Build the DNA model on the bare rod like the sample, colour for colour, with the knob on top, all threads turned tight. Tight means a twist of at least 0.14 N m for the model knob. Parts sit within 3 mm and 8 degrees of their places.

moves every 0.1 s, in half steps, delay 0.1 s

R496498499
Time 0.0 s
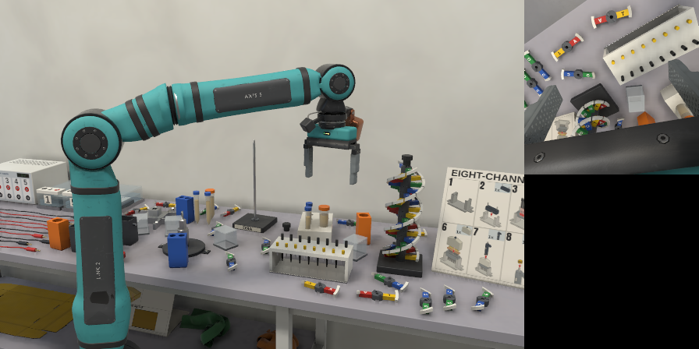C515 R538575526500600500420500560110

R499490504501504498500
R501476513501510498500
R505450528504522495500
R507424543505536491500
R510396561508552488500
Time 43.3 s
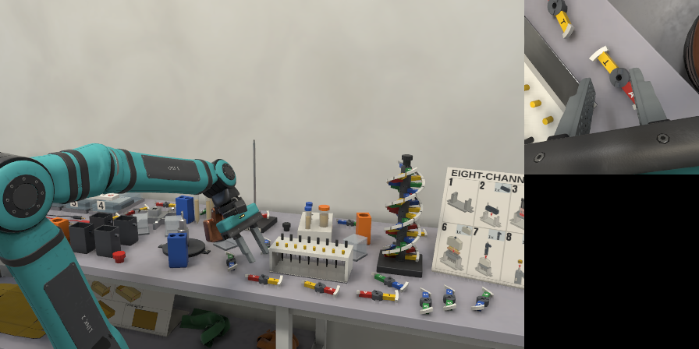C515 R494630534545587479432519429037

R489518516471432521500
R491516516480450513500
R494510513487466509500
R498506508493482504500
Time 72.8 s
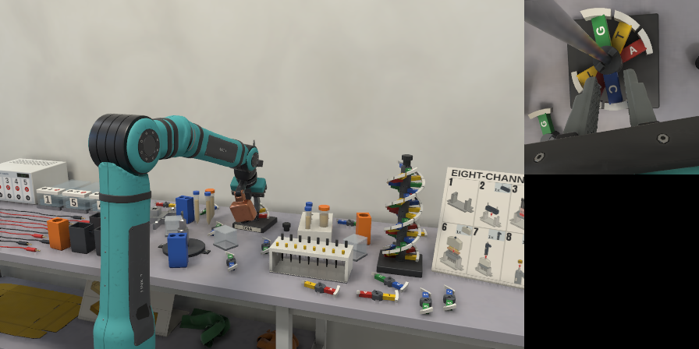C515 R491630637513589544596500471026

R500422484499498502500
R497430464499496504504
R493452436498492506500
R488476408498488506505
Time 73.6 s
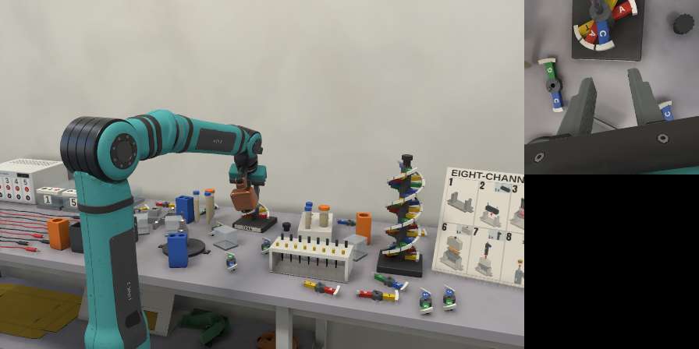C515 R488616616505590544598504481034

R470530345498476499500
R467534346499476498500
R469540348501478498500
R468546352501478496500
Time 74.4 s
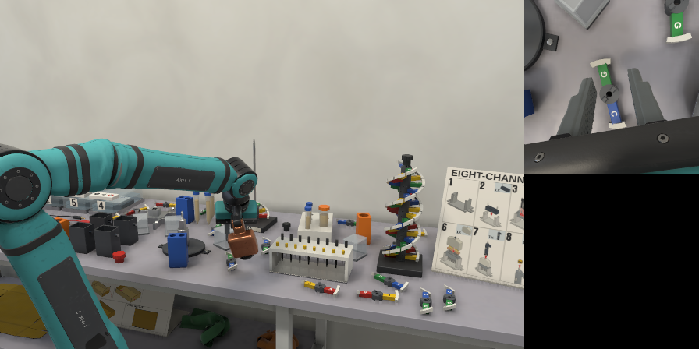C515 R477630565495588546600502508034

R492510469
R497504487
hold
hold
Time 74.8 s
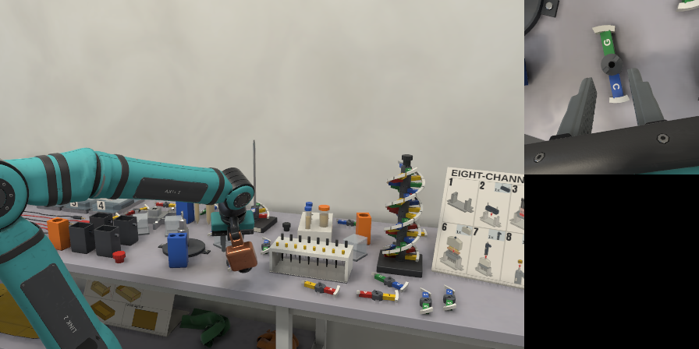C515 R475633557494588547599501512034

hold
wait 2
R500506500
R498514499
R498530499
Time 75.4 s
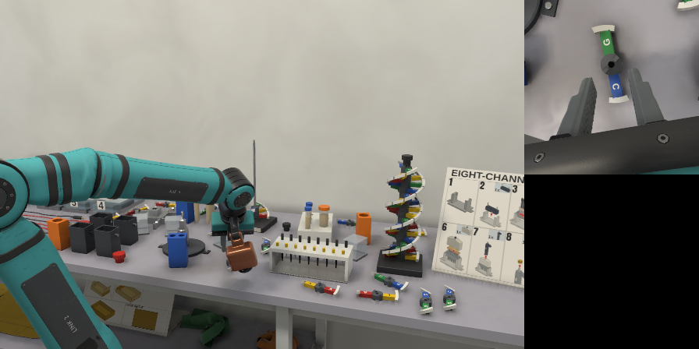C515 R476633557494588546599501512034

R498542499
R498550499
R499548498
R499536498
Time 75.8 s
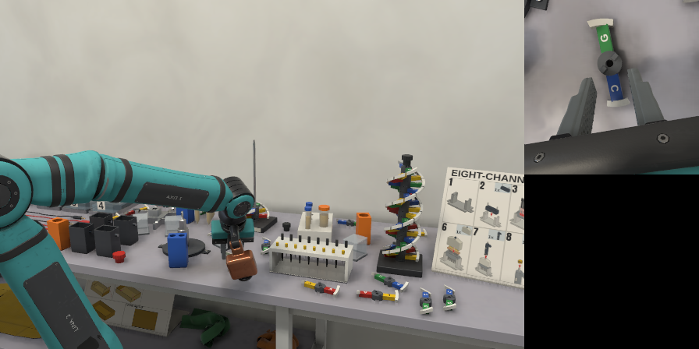C515 R475641558494588546599501512034

R499524498
hold
hold
hold
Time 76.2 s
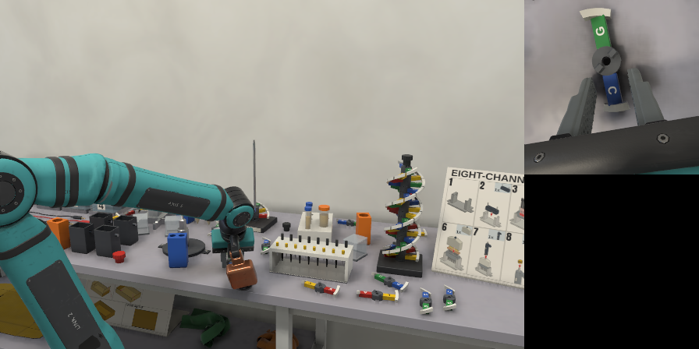C515 R475645558494588546599501512034

R499498498500500500466
hold
hold
hold
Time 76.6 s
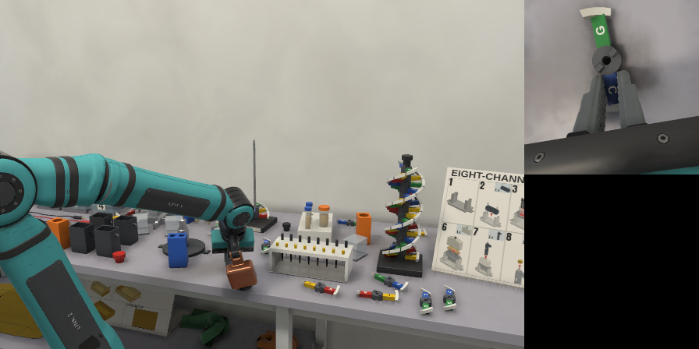C515 R475645557494588546599501512013

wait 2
R498488499
R500476500
R503450503501500498500
R508428508
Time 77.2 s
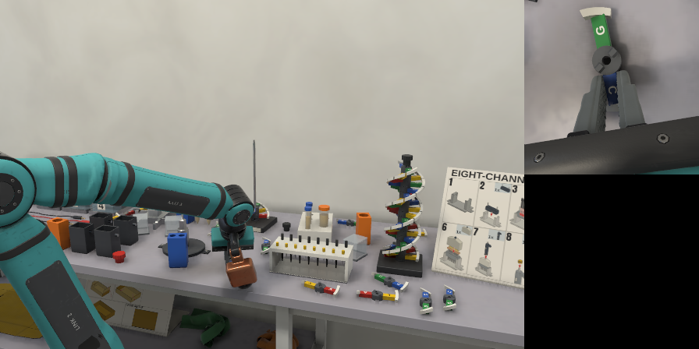C515 R475643558494588546599501512013

R515402521501498498500
R523384537502496499500
R529374560503492497500
R533372577503490497500
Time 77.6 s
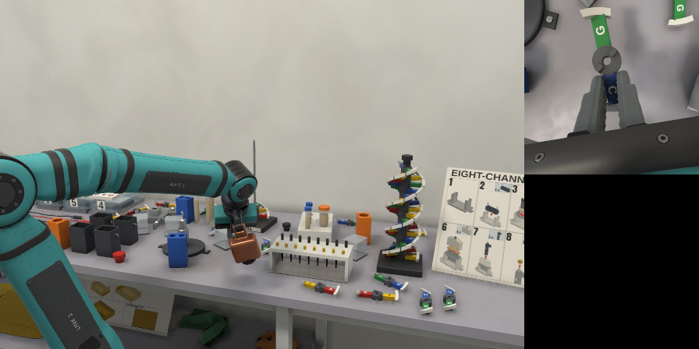C515 R479623563494588547599499514013

R528374595505488497500
R523376604504486499500
R519378611506484500500
R517378612506482500500
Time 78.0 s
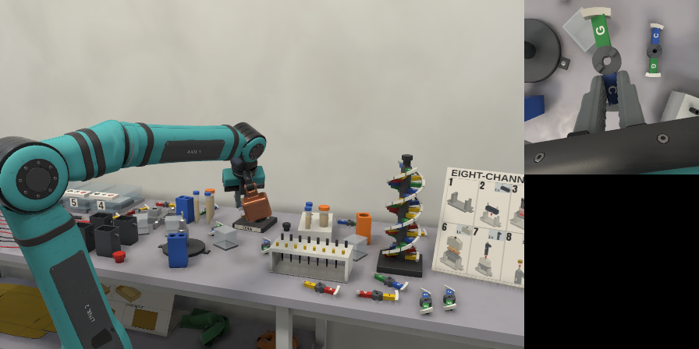C515 R483604578493588547598498520013

R516380614506482500500
R515380614506484500500
R516384616506484502500
R515386618506486502500
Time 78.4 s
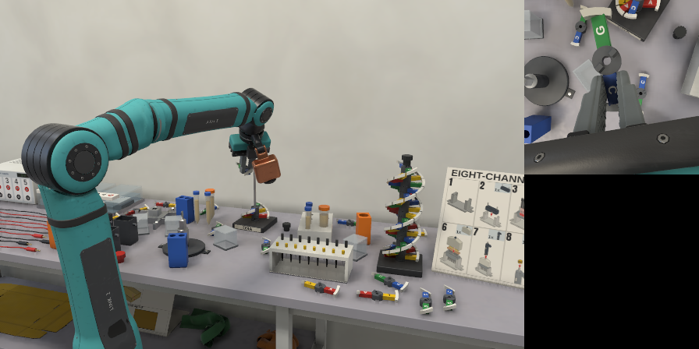C515 R486584598488587548595496530013

R520392624504488501500
R522402626501492502500
R524428625498498501500
R524458616493502502500
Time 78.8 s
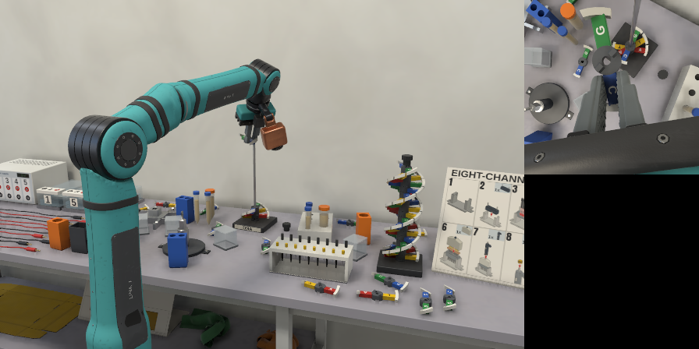C515 R491564622484587548593497536013

R522492595493504502500
R516516569493504502500
R510526538496504501500
R504524516
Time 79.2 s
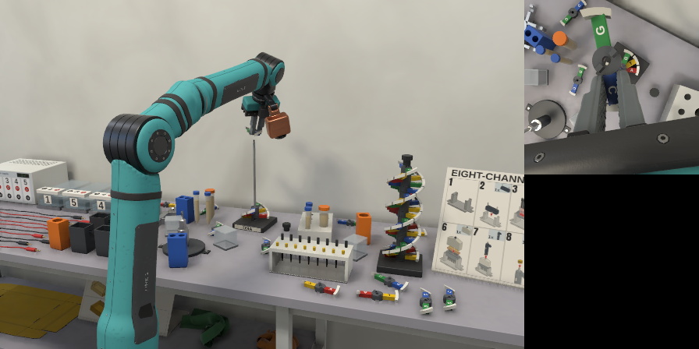C515 R494564635484588544594500534013

R499514502
hold
hold
hold
hold
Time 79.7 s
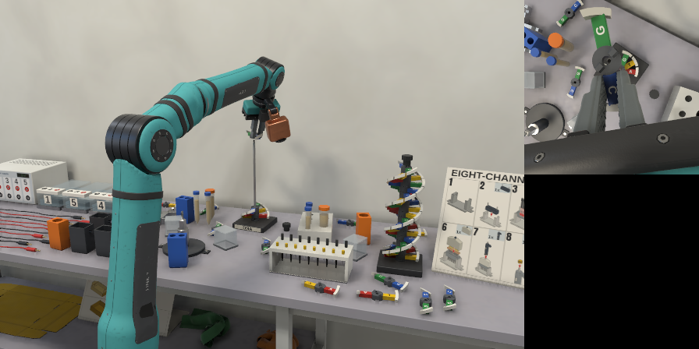C515 R494567636485589544594500533013

R500502500
R500506500
R500510500
R498510499
R499510498
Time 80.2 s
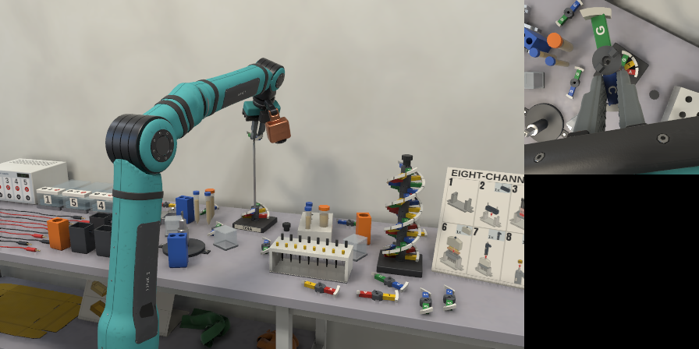C515 R495568637485589544594500534013

R499510498
R501510498
R501510498
R499510498
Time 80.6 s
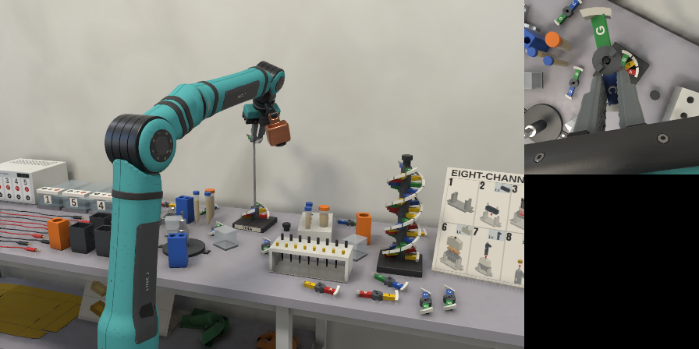C515 R495571637485589544594500534013

R499510498
hold
hold
hold
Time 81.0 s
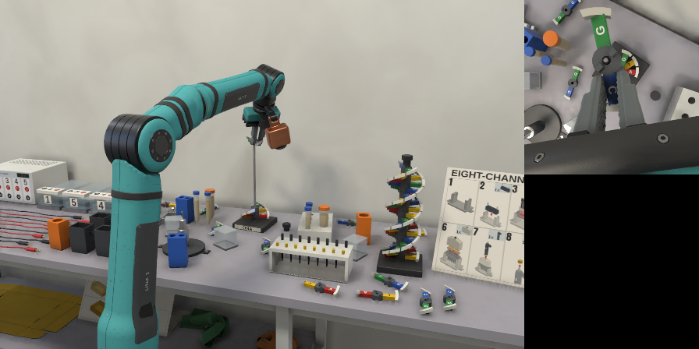C515 R494572637485589544594500534013

R499502498
R499506498
hold
R501502498
hold
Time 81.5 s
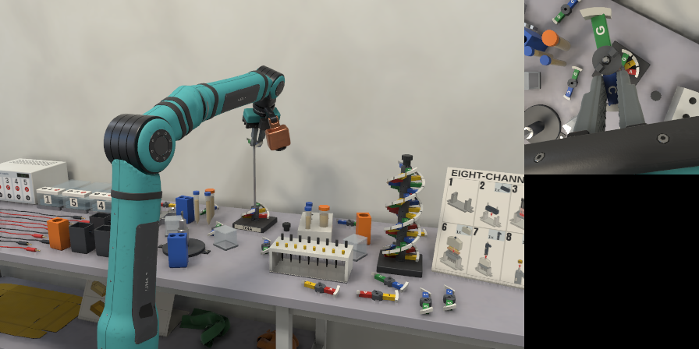C515 R494574637485589544594500534013

hold
R499510498
R499524498
R499550498
R499574498
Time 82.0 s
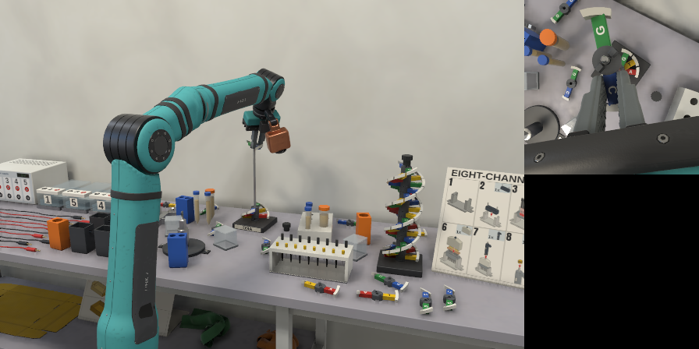C515 R494578637485589544594500533013

R499598498
R499614498
R499622498
R499624498
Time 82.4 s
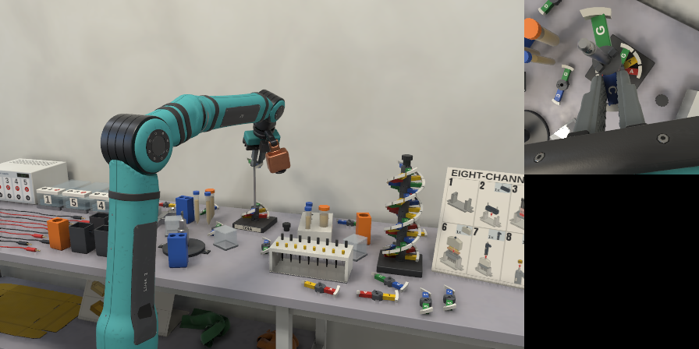C515 R494597637484589544594500534013

R499624498
R499620498
R499606496
R499590496
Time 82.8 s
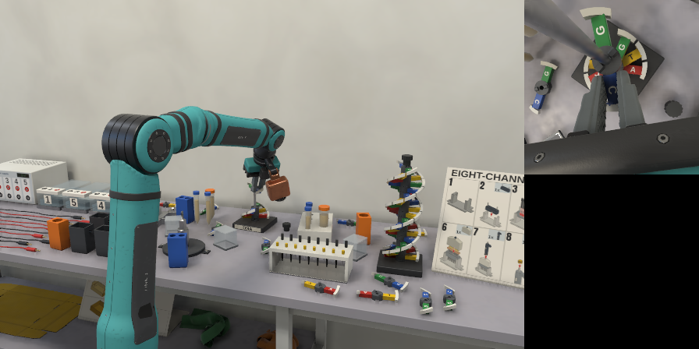C515 R494616637484589544594500534013

R499562496
R499540498
R499518498
hold
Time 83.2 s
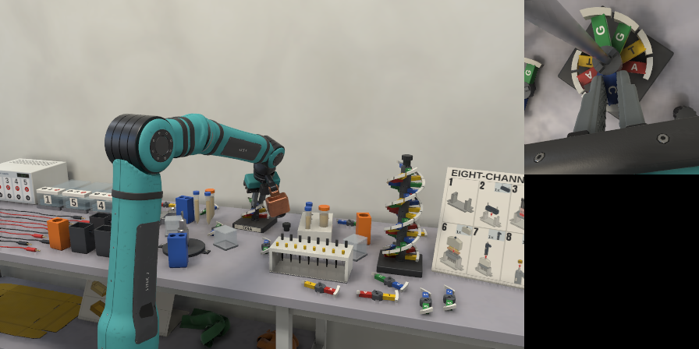C515 R494627637485588544594500533013

hold
hold
R499496498499502502500
R499496498499506502500
R497496497500512500500
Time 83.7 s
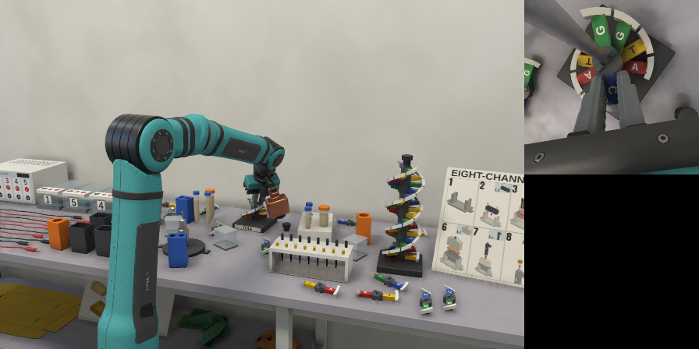C515 R494628637485589544595501532013

R497496497500518500500
R495496496500524500500
R495496496500530500500
R493496496500532500500
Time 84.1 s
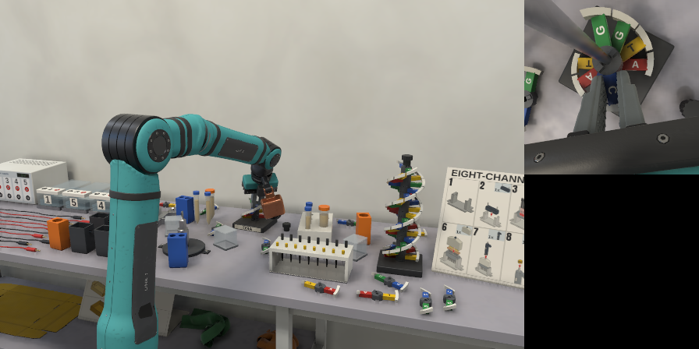C515 R494628637491589545598501519013

R493496496500532500500
R494498498500532500500
R494498498500530500500
R494496498500526500500
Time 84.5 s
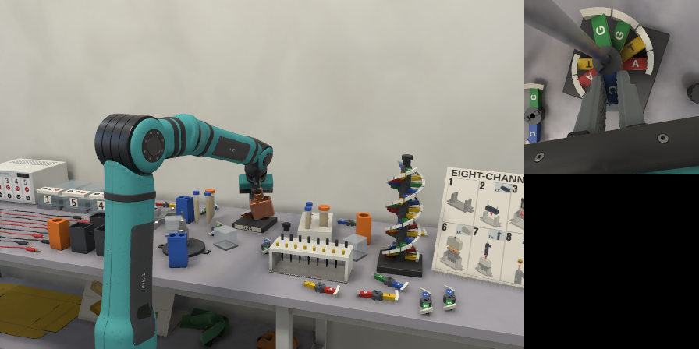C515 R493628636500589546600501500013

R496496499500520500500
R497496497500518500500
R497498497500516500500
R496498499500516500500
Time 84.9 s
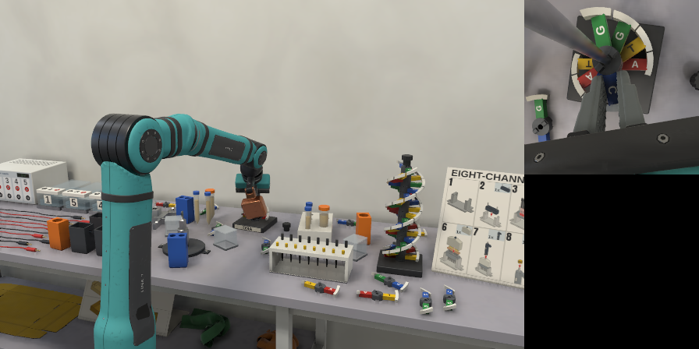C515 R492628637505589546599501489013

R496498499500514500500
R496498499500516500500
R497498497500516500500
R496496499500516500500
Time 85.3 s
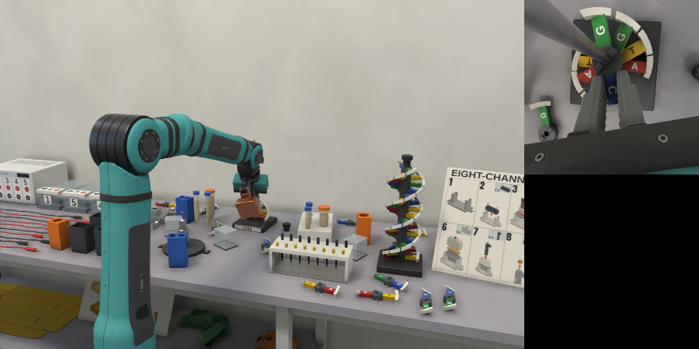C515 R491628637510589545598501478013

R496496499500514500500
R498496499500510500500
R499498498
hold
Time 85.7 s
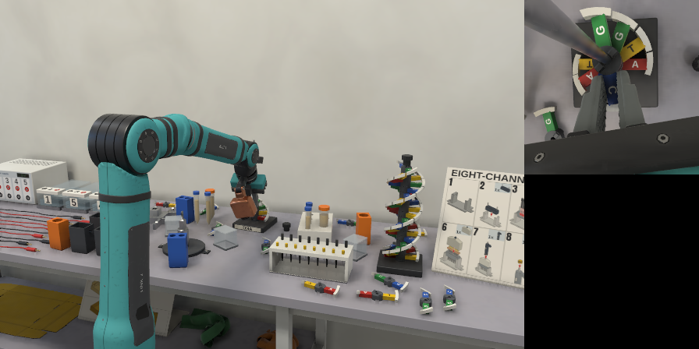C515 R491628637513589544596501471013

hold
R501496498500496500500
R501496498500494500500
R503498497500488500500
R503500497500484500500
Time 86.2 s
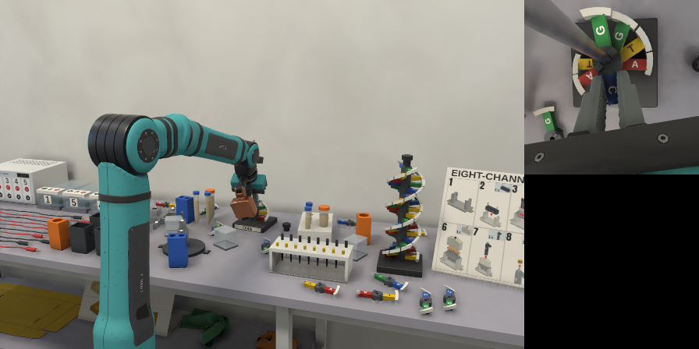C515 R491628637512589545596501473013

R503502497500482500500
R502502499500484500500
R501502498500490500500
R501502498500494500500
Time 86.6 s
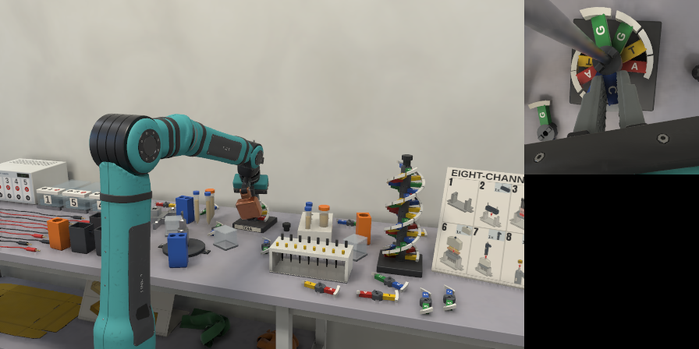C515 R492628637508589546598501483013

hold
hold
hold
R499498498500500500513
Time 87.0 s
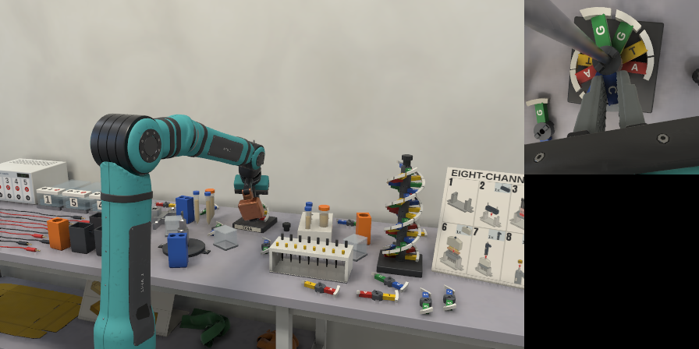C515 R492629637506589546599501485013

hold
hold
R501498498
R499492496
R500482492
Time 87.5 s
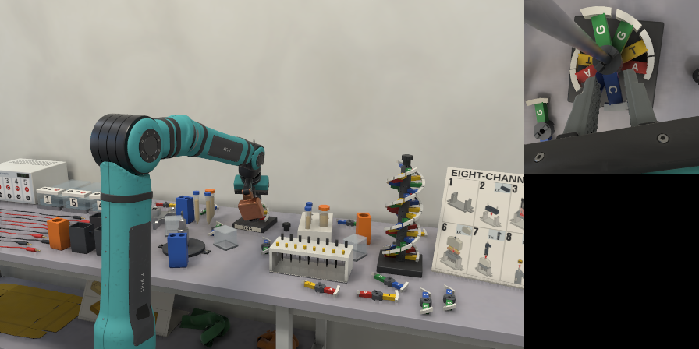C515 R492629636506589546599501485026

R501466480
R509448465501498498500
R525436447499498498503
R548428430499496496500
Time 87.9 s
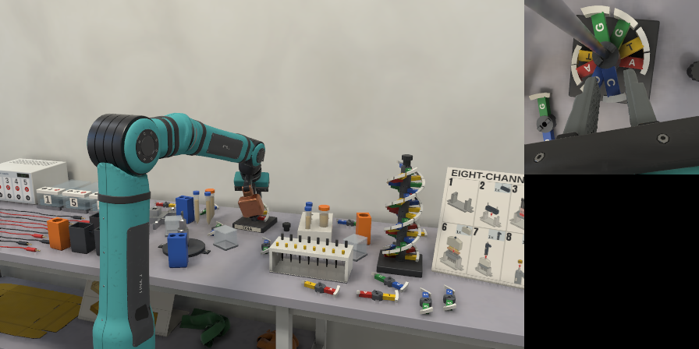C515 R493623633506589546599500486026

R573434414500496494503
R595442404500494492500
R608452393498494491503
R615462388498496491500
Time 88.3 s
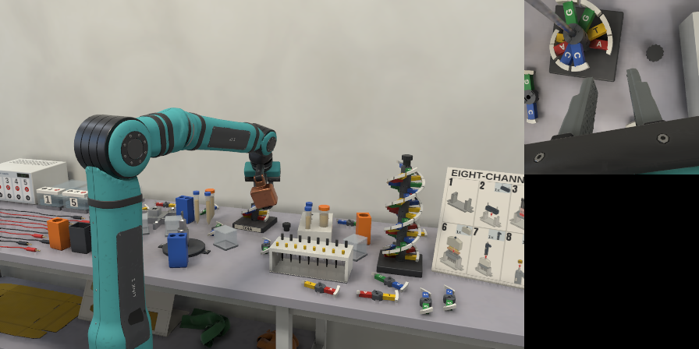C515 R503613620508589546599497488032

R617470385498498493500
R615478382498500493500
R614488380
R611496375497502495500
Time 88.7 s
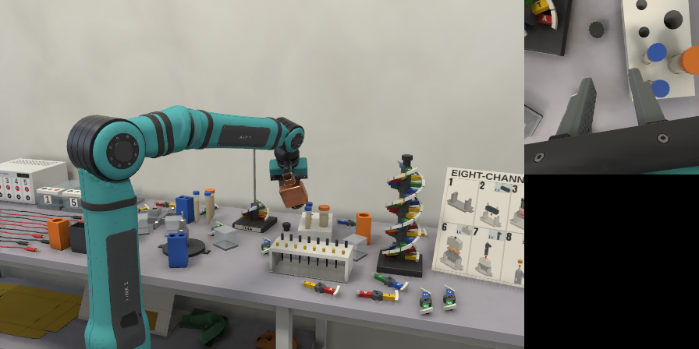C515 R525607598511589545599493491035

R608504372499506496500
R604508369499508498500
R600514368498510499500
R597520365498510501500
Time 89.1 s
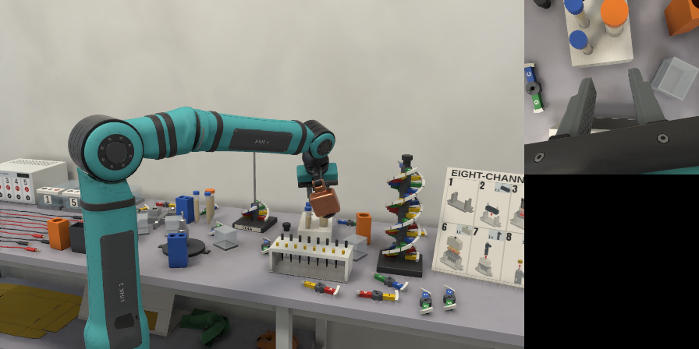C515 R542607579513588545599491489035

R593524364498512501500
R587528362499512504500
R585532362499512504500
R582538361499512504500
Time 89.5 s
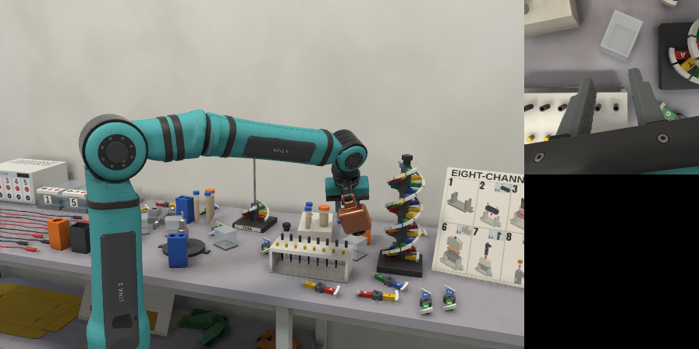C515 R560612552514589544598493482035

R582544361499512504500
R577548361501512504500
R577552363501512504500
R575554363501512504500
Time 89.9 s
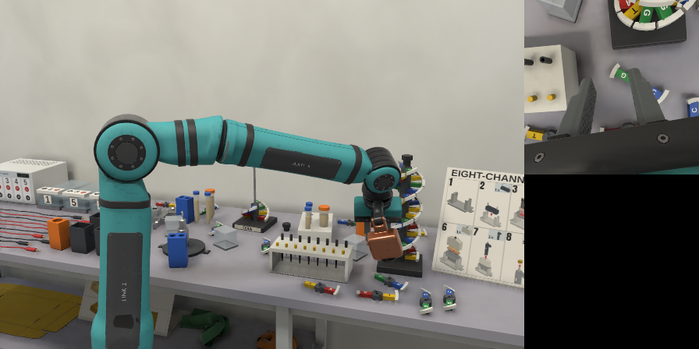C515 R573618531514589543597496476035

R571552368501512504500
R567550375501510502500
R555544397501508502500
R540534422501506502500
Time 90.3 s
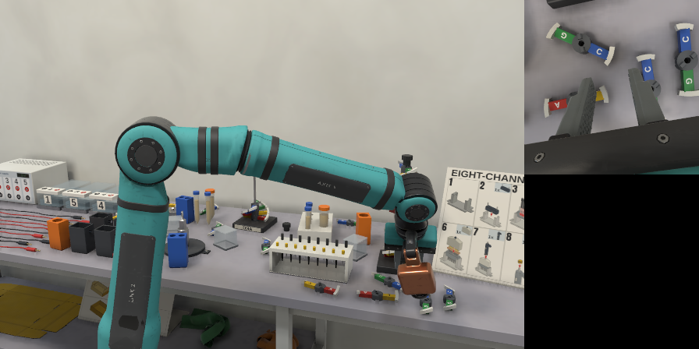C515 R587629505515589544595499470035

R524522451
R511510474
hold
hold
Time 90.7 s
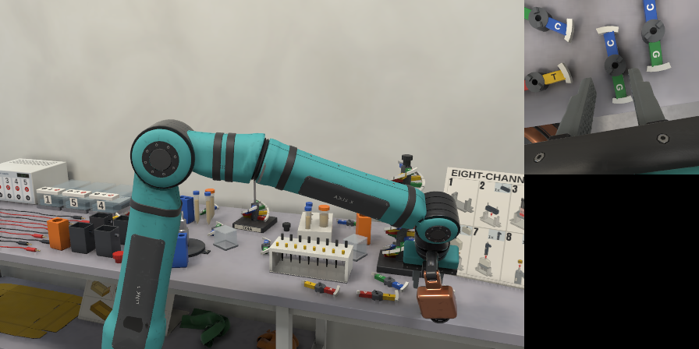C515 R591633496515588544595500468035

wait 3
R498496501
R495496503
hold
hold
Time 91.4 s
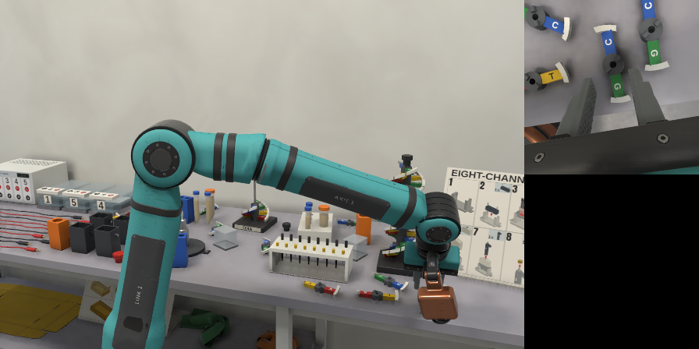C515 R591633497515589544595500468035

R498496499
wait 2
R498504499
R498514499
R499530498
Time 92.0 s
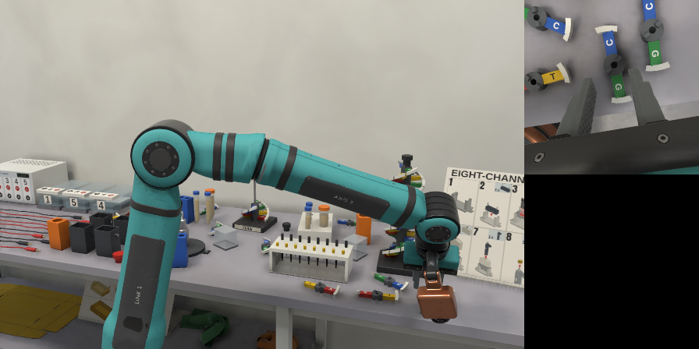C515 R591633497515589544595500468035

R499542498
R499548498
R499546498
R499536498
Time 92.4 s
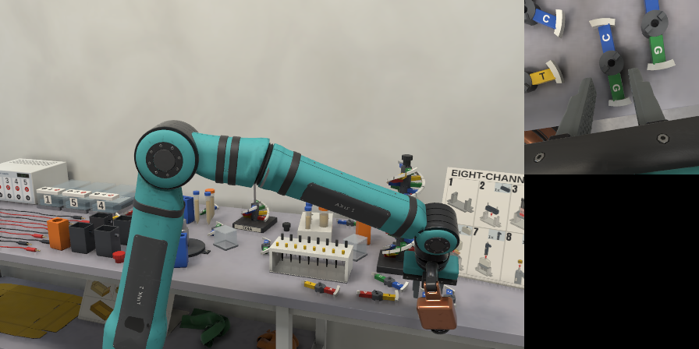C515 R591641496515589544595500468035

R498524499
R498510499
hold
hold
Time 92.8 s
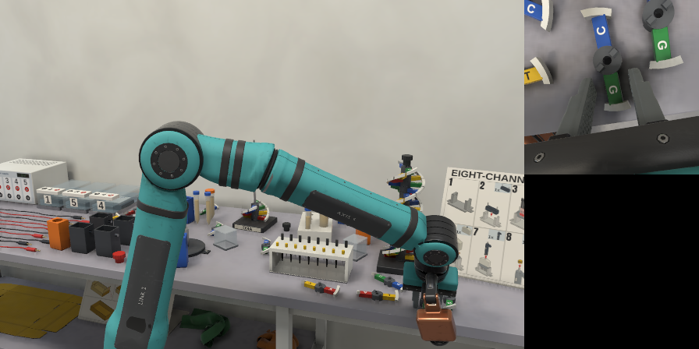C515 R592645496515589544595500468035

hold
R498496499500500500465
hold
hold
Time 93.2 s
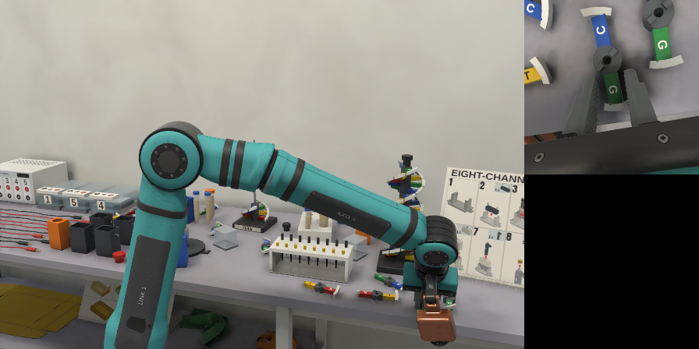C515 R592645496515589544595500468016

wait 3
R498488499
R498474501
R494452507
R488432515500496500500
